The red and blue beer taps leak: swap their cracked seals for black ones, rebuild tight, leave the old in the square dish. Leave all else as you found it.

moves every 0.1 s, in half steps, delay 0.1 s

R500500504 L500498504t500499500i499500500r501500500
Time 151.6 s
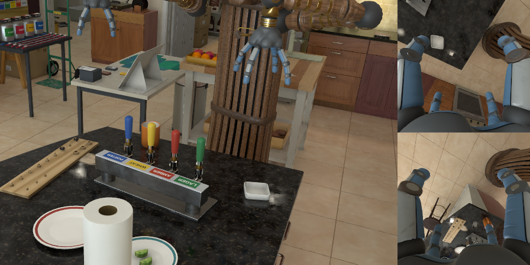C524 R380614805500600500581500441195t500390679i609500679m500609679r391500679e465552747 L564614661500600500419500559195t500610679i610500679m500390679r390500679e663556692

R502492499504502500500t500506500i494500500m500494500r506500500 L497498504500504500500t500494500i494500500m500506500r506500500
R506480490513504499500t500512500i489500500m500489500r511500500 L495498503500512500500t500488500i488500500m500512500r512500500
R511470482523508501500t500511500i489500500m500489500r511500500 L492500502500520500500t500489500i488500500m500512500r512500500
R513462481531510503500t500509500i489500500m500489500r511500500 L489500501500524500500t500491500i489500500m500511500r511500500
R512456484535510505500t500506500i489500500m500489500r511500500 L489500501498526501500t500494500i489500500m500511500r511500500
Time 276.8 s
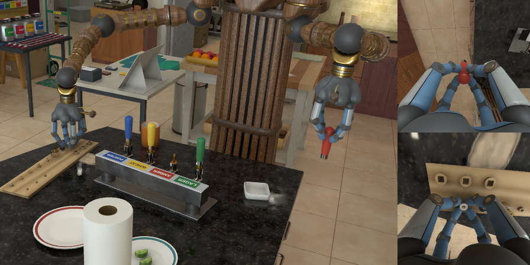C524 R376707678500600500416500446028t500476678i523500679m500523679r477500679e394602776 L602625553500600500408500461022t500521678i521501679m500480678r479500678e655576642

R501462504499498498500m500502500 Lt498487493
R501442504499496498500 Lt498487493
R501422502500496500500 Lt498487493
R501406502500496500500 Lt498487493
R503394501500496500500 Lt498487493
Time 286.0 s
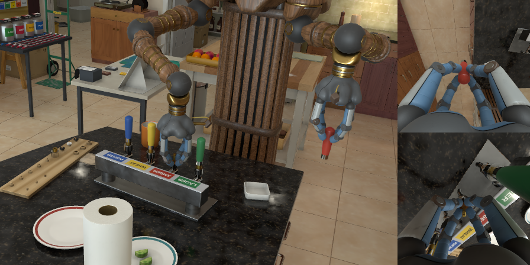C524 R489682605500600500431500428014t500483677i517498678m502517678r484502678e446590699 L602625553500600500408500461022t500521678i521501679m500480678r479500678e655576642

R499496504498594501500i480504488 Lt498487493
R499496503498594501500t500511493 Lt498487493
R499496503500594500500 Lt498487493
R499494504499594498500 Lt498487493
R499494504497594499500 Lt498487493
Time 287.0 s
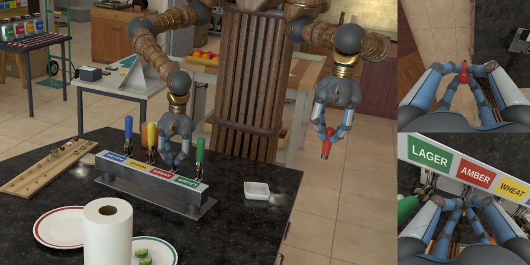C524 R489681605500600500447500585014t500483677i516500678m499517678r483499679e445588699 L602625553500600500408500461022t500521678i521501679m500480678r479500678e655576642

R499496504500594500500 Lt498487493
R499496504500594500500 Lt498487493
R499494503500594500500 Lt498489494i487499493m500518490r511500494
R499494503500594500500 Lt499491496i490499495m500515492r509500496
R499494504500594500500 Lt499491496
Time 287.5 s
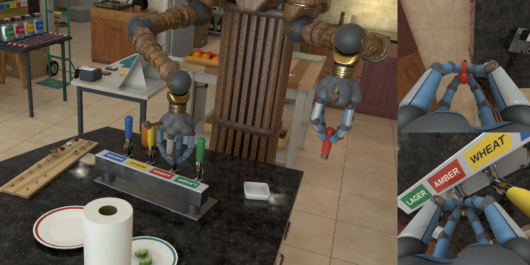C524 R489681605500600500534500594014t500483677i516500678m499517678r483500679e446587699 L602625553500600500408500461022t500521678i521501679m500480678r479500678e655576642

R499494504500594500500 Lt499491495
R499494503500594500500e511510494 Lt499491495
R499496503500594500500 Lt499491495
R499496504500594500500 Lt499491495
R499496504500594500500 Lt499491495
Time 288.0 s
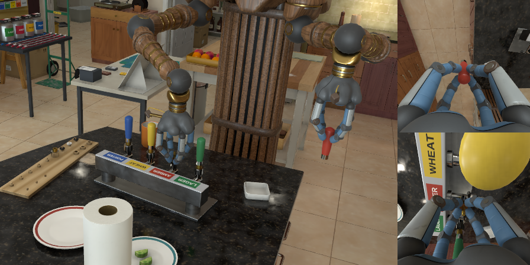C524 R489680605501600500595499532014t500483677i516500678m500517678r483500679e446587699 L602625553500600500408500461022t500522678i521501679m500480678r478500679e655576642

R499496504500594500500 Lt499491495
R499494504500582500500 Lt499491495
R499496504500546500500 Lt499491495
R499498503500514500500 Lt499491495
Lt499491495
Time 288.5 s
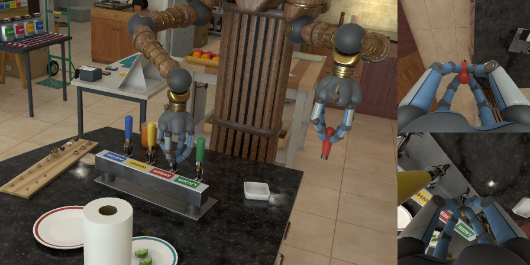C524 R489680605500600500591500459014t500483677i516500678m500517678r483500679e446585699 L602625553500600500408500461022t500522678i521501679m500480678r478500679e655576642

R499498504 Lt499491495
R499500504 Lt499491495
R499510504m500481489r521500488 Lt499491496
R499516504500488500500 Lt499491496
R499508503500452500500 Lt499491496
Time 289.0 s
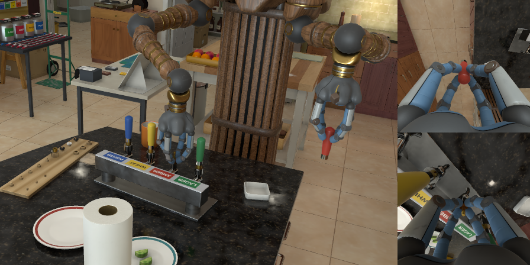C524 R489681605500600500591500459014t500483677i516500678m499517678r483500679e446586699 L602625553500600500408500461023t500522678i521501679m500480678r478500679e655576642

R499498503500420500500 Lt499491495
R499494504500408500500 Lt499491495
R499494504498406501500 Lt499491495
R499494503498406501500 Lt499491495
R499494503500406500500 Lt499491495
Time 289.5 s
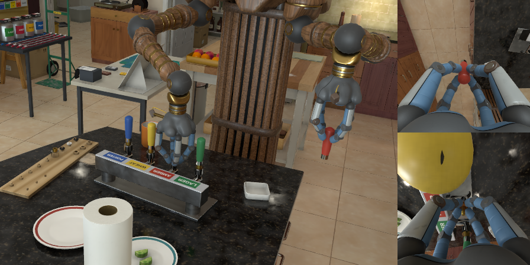C524 R489682605500600500596500527014t500483677i516500678m499517678r483499679e446587699 L602625553500600500408500461023t500522678i521501679m500480678r478500679e655576642

R499494504500406500500 Lt499491495
R499494504500406500500 Lt499491495
R499494504500406500500i482501490m502481489r521501487 Lt499491495
R499496504500406500500 Lt499491496
R499496504500406500500 Lt499491496i490500495
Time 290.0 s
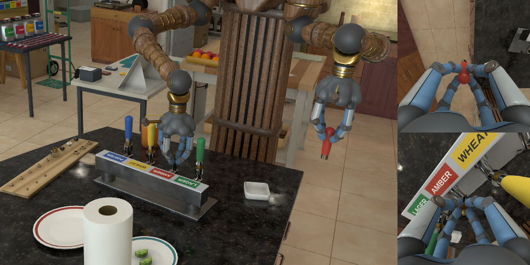C524 R489681605500600500538500592014t500483677i516500678m499517678r483499679e446587699 L602625553500600500408500461023t500522678i521501679m500480678r478500679e655576642

R499496504500406500500 Lt499491496
R499494504500406500500 Lt499491495
R499494503499406498500 Lt499491495i490499495
R499494503499406498500 Lt499491495
R499496504500406500500 Lt499491495
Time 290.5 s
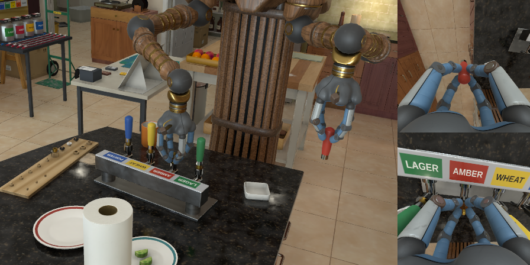C524 R489680605500600500451500587014t500483677i517500678m500517678r484500678e446588699 L602625553500600500408500461023t500522678i521501679m500480678r478500679e655576642

R499496504500406500500 Lt499491495
R499494504500406500500 Lt499491495
R499494503500406500500 Lt499491495
R499494503500406500500 Lt499491495
R499496504500406500500 Lt499491495
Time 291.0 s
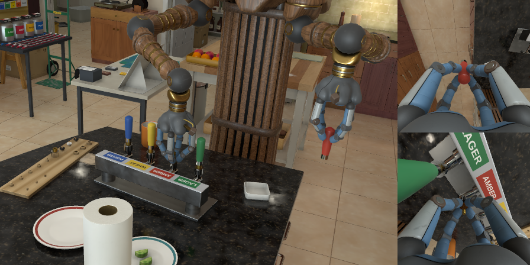C524 R489679605500600500401500516014t500483677i517500678m500517678r484500678e445588699 L602625553500600500408500461023t500522678i521501679m500480678r478500679e655576642

R499496504500406500500 Lt499491496
R499494504500406500500 Lt499491496
R499494504500406500500 Lt499491496
R499494503500406500500t500511494i481501489m500481489r520499488 Lt499491495
R499496503500406500500 Lt499491495m501515492
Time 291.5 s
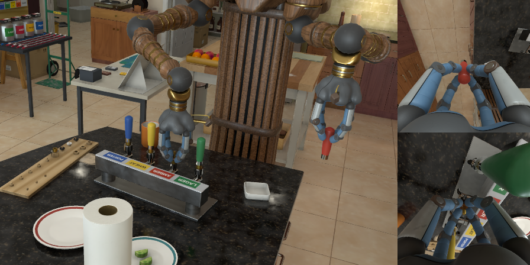C524 R489679605500600500427500432014t500483677i517500678m500517678r484500678e445588700 L602625553500600500408500461023t500522678i521501679m500480678r478500679e655576642

R499496504500406500500 Lt499491495r509499495
R499496504500430500500 Lt499491495
R499496504500470500500 Lt499491495
Lt499491496m500515492
R499498503500500500500 Lt499491496
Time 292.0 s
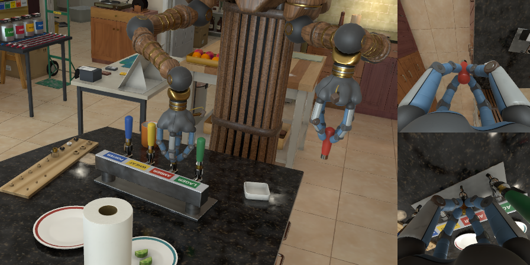C524 R489678605500600500485500401014t500483677i517500678m500517678r484499678e445588700 L602625553500600500408500461022t500522678i521501679m500480678r479500678e655576642

Lt499491496r509500496
Lt499491495
R499498504 Lt499491495
R499504504 Lt499491495
R499514504 Lt499491495
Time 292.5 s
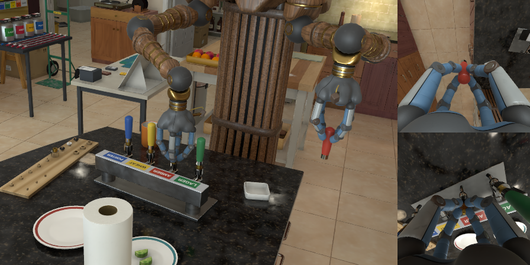C524 R489678605500600500485500401014t500483677i517500678m500517678r484499678e445588700 L602625553500600500408500461022t500522678i521501679m500480678r479500678e655576642

R499514504500524500500 Lt499491495
R499504504500564500500 Lt499491496
R499496504499588498500 Lt499491496
R499494504499594498500 Lt499491496
R499494504500594500500 Lt499491495
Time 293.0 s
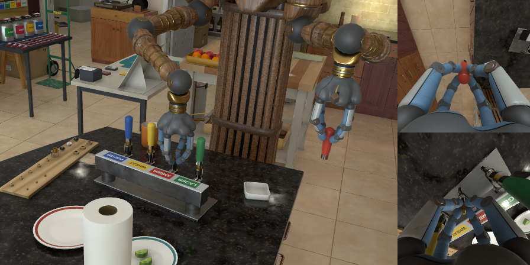C524 R489681605500600500447500415014t500483677i517499678m500517678r484500678e445589700 L602625553500600500408500461023t500522678i521501679m500480678r479500678e655576642

R499494504500594500500 Lt499491495
R499494504500594500500 Lt499491495
R499496503500594500500 Lt499491495
R499496503498594501500 Lt499491495
R499494504498594501500e510510493 Lt499491495
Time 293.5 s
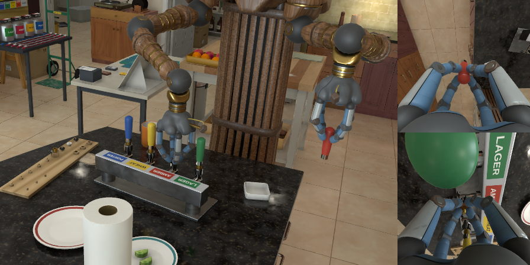C524 R489680605500600500401500489014t500483677i517499678m501516678r484500678e446588699 L602625553500600500408500461022t500522678i521501679m500480678r479500678e655576642

R499494504500594500500 Lt499491495
R499496504500594500500 Lt499491496
R499496504500594500500 Lt499491496
R499494503500594500500 Lt499491496
R499494503500594500500i480503488m498481489 Lt499491495
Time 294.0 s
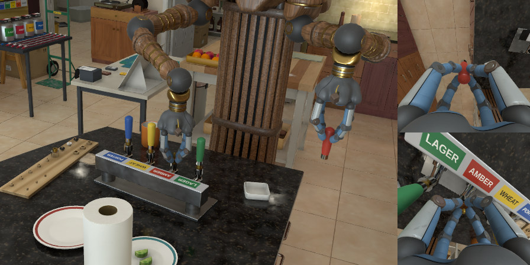C524 R489679605500600500430500571014t500483677i517499678m501516678r484500678e445588700 L602625553500600500408500461023t500522678i521501679m500480678r479500678e655576642

R499494504498594501500 Lt499491495
R499494504498594501500 Lt499491495
R499494504500594500500 Lt499491495
R499494503500594500500 Lt499491495
R499494503500594500500 Lt499491495
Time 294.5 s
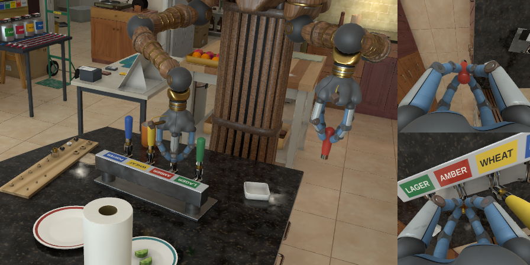C524 R489679605500600500512500599014t500483677i517499678m500516678r484500678e445587700 L602625553500600500408500461022t500522678i521501679m500480678r479500678e655576642

R499494504500594500500 Lt499491495
R499494504500594500500 Lt499491496
R499494504500594500500 Lt499491496
R499496504500594500500 Lt499491496
R499496504500594500500 Lt499491495
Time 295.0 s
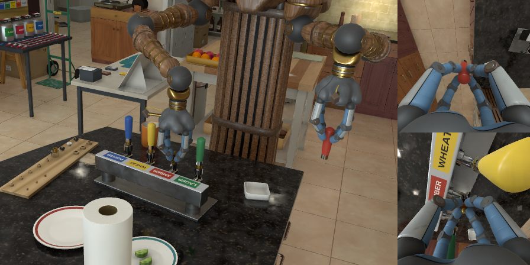C524 R489678605500600500586500552014t500483677i517500678m500516678r484500678e445585699 L602625553500600500408500461023t500522678i521501679m500480678r479500678e655576642

R499494503500594500500 Lt499491495
R499494503500594500500 Lt499491495
R499496504500588500500 Lt499491495
R499496504500554500500 Lt499491495
R499496504500518500500 Lt499491495
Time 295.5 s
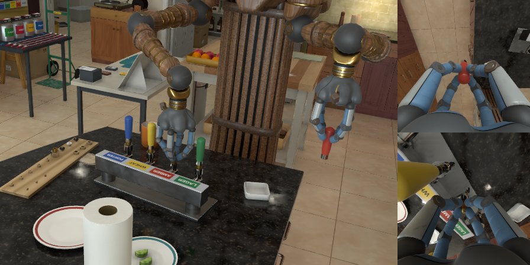C524 R489677605500600500594500466014t500483677i517500678m500516678r484500678e446584699 L602625553500600500408500461022t500522678i521501679m500480678r479500678e655576642

Lt499491495
Lt499491496
R499498504 Lt499491496
R499508504 Lt499491496
R499518504500494500500 Lt499491495
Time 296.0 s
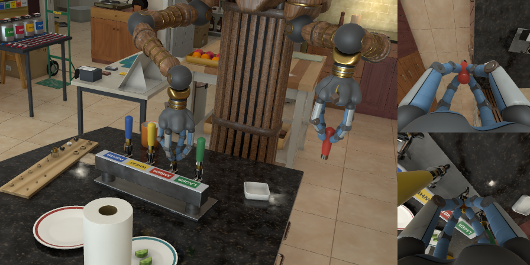C524 R489677605500600500591500459014t500483677i517500678m500516678r484500678e446584699 L602625553500600500408500461023t500522678i521501679m500480678r479500678e655576642

R499514503500460500500 Lt499491495
R499502503500424500500 Lt499491495
R499494504498408501500 Lt499491495
R499494504497406499500 Lt499491495
R499494504500406500500 Lt499491495
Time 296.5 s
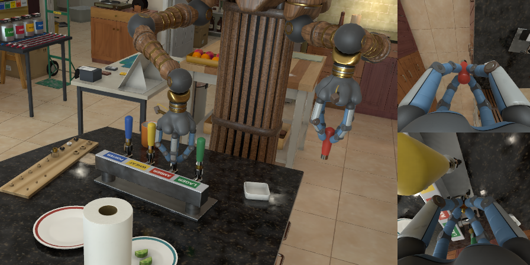C524 R489680605500600500600500506014t500483677i517501678m499516678r484499678e446585699 L602625553500600500408500461022t500522678i521501679m500480678r479500678e655576642

R499494503500406500500 Lt499491495
R499494503500406500500i481500489m502482489 Lt499491496
R499494504500406500500 Lt499491496
R499494504500406500500 Lt499491496
R499496504500406500500 Lt499491495
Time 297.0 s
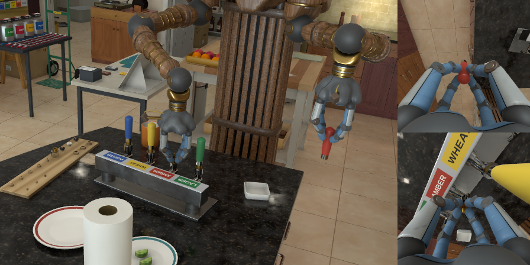C524 R489679605500600500557500582014t500483678i517500678m499516678r484499678e446586699 L602625553500600500408500461023t500522678i521501679m500480678r479500678e655576642

R499496504500406500500 Lt499491495
R499494503498406501500 Lt499491495
R499494503499406498500 Lt499491495
R499494504499406498500 Lt499491495
R499496504500406500500 Lt499491495
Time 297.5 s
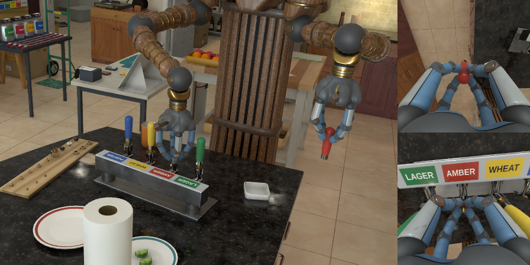C524 R489678605500600500471500596014t500483678i517500678m499516678r484499678e445586699 L602625553500600500408500461022t500522678i521501679m500480678r479500678e655576642

R499494504500406500500 Lt499491495
R499494504500406500500 Lt499491496
R499494504500406500500 Lt499491496
R499496503500406500500i481499489r521501488 Lt499491496
R499496503500406500500 Lt499491495
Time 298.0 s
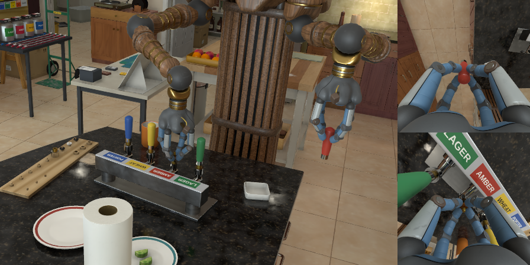C524 R489677605500600500407500536014t500483678i517500678m499516678r484499678e445587700 L602625553500600500408500461023t500522678i521501679m500480678r479500678e655576642

R499496504500406500500 Lt499491495
R499494504500406500500 Lt499491495
R499494504500406500500 Lt499491495
R499494504500406500500 Lt499491495
R499496503500406500500 Lt499491495
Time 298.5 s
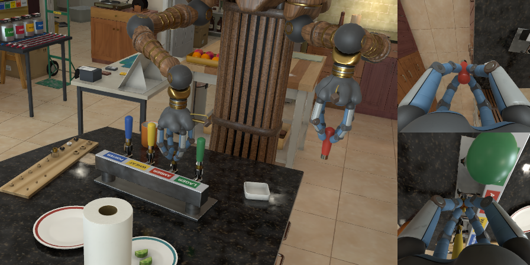C524 R489677605500600500414500449014t500483678i517499678m500516678r484500679e445587700 L602625553500600500408500461022t500522678i521501679m500480678r479500678e655576642

R499496503500406500500 Lt499491495
R499494504500406500500 Lt499491496
R499494504500424500500 Lt499491496
R499496503500462500500 Lt499491495
Lt499491495i490498495
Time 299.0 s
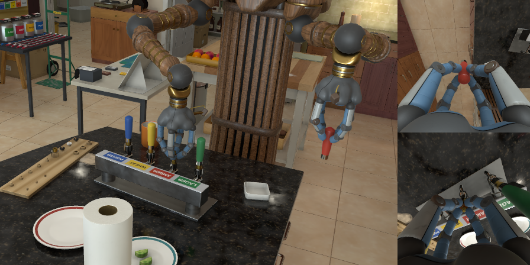C524 R489676605500600500481500402014t500483678i517499678m500516678r484500679e445587700 L602625553500600500408500461023t500522678i521501679m500480678r479500678e655576642

Lt499491495
Lt499491495m500515492
R499502504 Lt499491495i490499495
R499512504 Lt499491496
R499516504499518498500 Lt499491496
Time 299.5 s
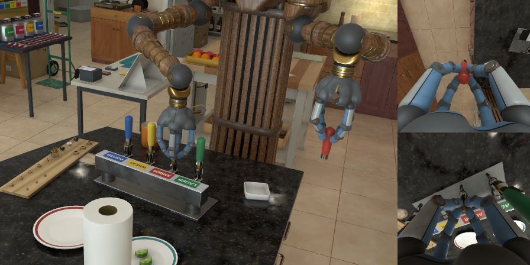C524 R489676605500600500485500401014t500483678i517499678m500516678r484500679e445587700 L602625553500600500408500461022t500522678i521501679m500480678r479500678e655576642

R499508504499556498500 Lt499491496
R499500504500584500500i481502489m501483490r521500487 Lt499491495
R499494504500592500500e512508492 Lt499491495
R499494504500594500500 Lt499491495
R499494504500594500500m498482490r520498487 Lt499491495
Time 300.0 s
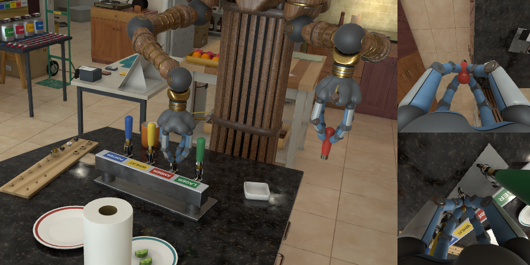C524 R489678605500600500436500423014t500483678i517499678m501516678r484501678e445588700 L602625553500600500408500461022t500522678i521501679m500480678r479500678e655576642

R501494502500594500500 Lt499491495
R499496503500594500500 Lt499491495
R499496504498594501500 Lt499491495
R499494504498594501500 Lt499491496
R499494504500594500500 Lt499491496
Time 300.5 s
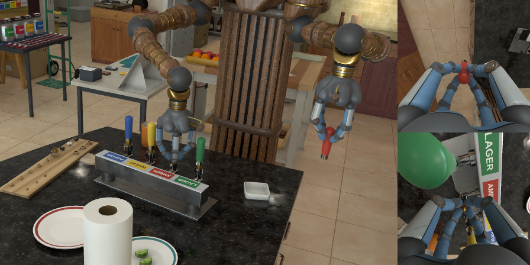C524 R489678605500600500400500503014t500483678i517499678m500516678r484500678e445587700 L602625553500600500408500461022t500522678i521501679m500480678r479500678e655576642

R499494504500594500500 Lt499491496
R499494504500594500500 Lt499491495
R499494503500594500500i480503488r520499488 Lt499491495
R499494503498594501500 Lt499491495
R499494504498594501500 Lt499491495
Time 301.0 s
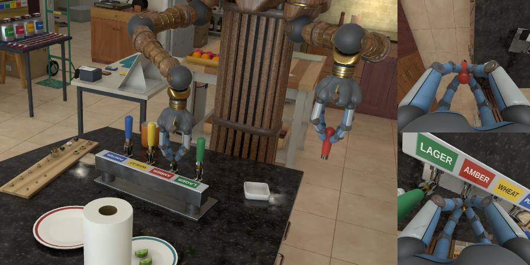C524 R489677605500600501441500581014t500483678i517499678m500516678r484500678e445586699 L602625553500600500408500461022t500522678i521501679m500480678r479500678e655576642

R499494504500594500500 Lt499491495
R499494504500594500500 Lt499491495
R499496503500594500500 Lt499491496
R499496503500594500500 Lt499491496
R499496504500594500500e508510498 Lt499491496
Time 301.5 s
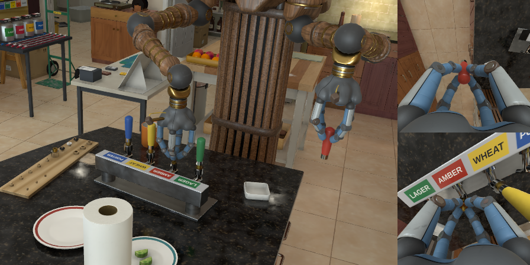C524 R489676605500600500527500596014t500483678i517500678m500517678r484500678e445585699 L602625553500600500408500461022t500522678i521501679m500480678r479500678e655576642

R499494504500594500500 Lt499491495
R499494504500594500500 Lt499491495
R499494504500594500500 Lt499491495
R499496504500594500500 Lt499491495
R499494503500594500500 Lt499491495
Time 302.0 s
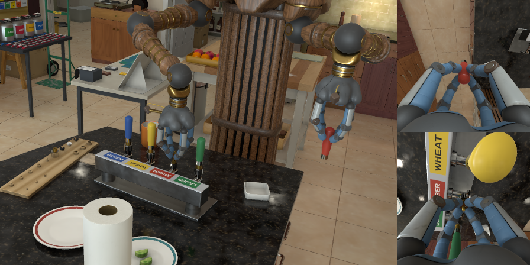C524 R489676605500600500592500539014t500483678i517500678m500517678r484500678e445584699 L602625553500600500408500461022t500522678i521501679m500480678r479500678e655576642

R499494503500594500500 Lt499491495
R499494503500592500500 Lt499491495
R499496504500562500500r520498489 Lt499491496
R499496504500524500500 Lt499491496
R499498504 Lt499491496
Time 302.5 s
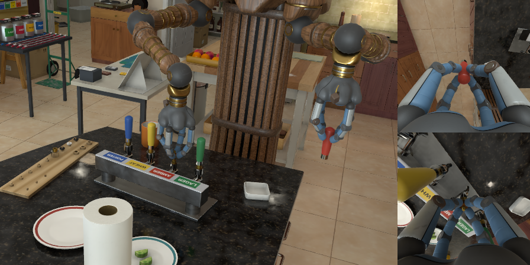C524 R489675605500600500592500460014t500483678i517500678m500517678r484500678e446582699 L602625553500600500408500461022t500522678i521501679m500480678r479500678e655576642

Lt499491495
Lt499491495
R499508504 Lt499491495
R499518504500498500500 Lt499491495
R499514504500468500500 Lt499491495
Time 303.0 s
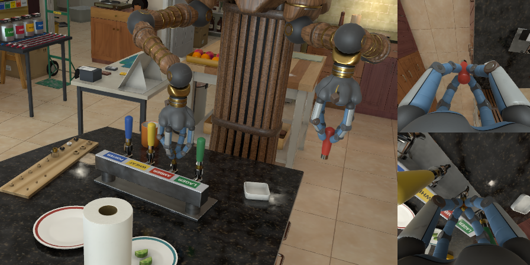C524 R489676605500600500591500459014t500483678i517500678m499516678r483499679e446583699 L602625553500600500408500461022t500522678i521501679m500480678r479500678e655576642

R499502503498430501500 Lt499491495
R499496503498410501500i481500488r521500487 Lt499491496
R497494505500406500500 Lt499491496
R499494504500406500500 Lt499491496
R499494503500406500500i482499489m502482489r521502487 Lt499491495
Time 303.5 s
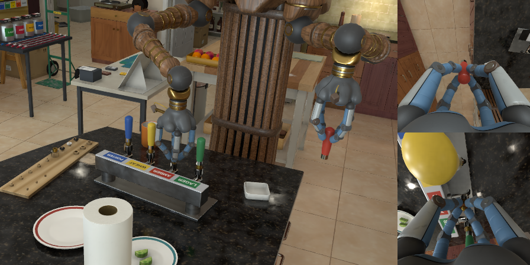C524 R489678605500600500598500520014t500483678i516501678m498516678r483498679e446585699 L602625553500600500408500461023t500522678i521501679m500480678r479500678e655576642

R499494503500406500500 Lt499491495
R499494504500406500500 Lt499491495
R499496504500406500500 Lt499491495
R499496504499406498500 Lt499491495
R499494504499406498500 Lt499491495
